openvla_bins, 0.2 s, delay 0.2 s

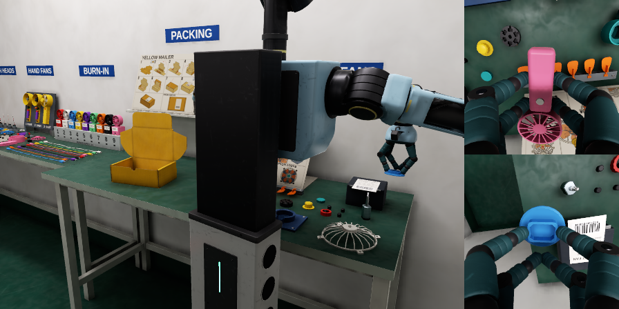R 512 40 1042, -1 97 24, -78 -15 60, 31, tips 19 -22 131, 19 24 131, -19 6 130, -19 -6 130. L 167 -7 1225, -1 97 24, -78 -15 60, 22, tips 19 19 131, 19 -20 131, -19 -21 131, -19 18 131. Base. Camera 455, 0 -97 -24

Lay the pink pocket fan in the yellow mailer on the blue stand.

128 128 128 128 128 128 36 128 128 128 128 128 128 128 128 128 128 128 128 129 128 128 128 128 128 17 128 128 128 128 128 128 128 128 128 128 128 128 123 140 130
